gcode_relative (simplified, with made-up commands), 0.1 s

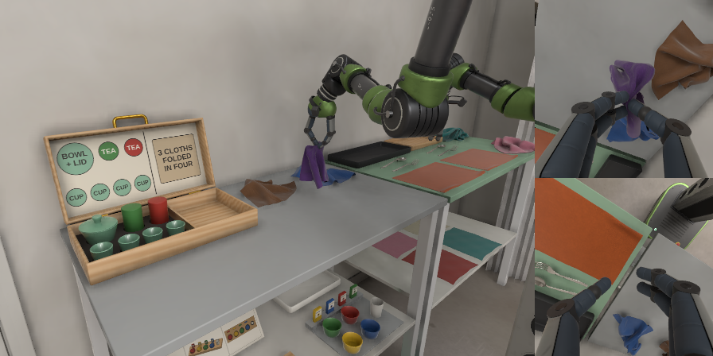R 382 -331 1042, -1 0 -100, -59 81 0, 34, tips 0 -26 146, 12 25 146, -12 25 147. L 546 62 1041, 0 0 -100, 92 40 0, 0, tips 0 14 144, 12 -2 145, -12 0 145. Base. Camera -204 841 1290, 76 -57 -32, -60 -80 -1

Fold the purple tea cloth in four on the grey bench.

T2 G91 G1 X1.2 Y0.7 Z0.4 A0.0 B-0.1 C-0.6 S0.0
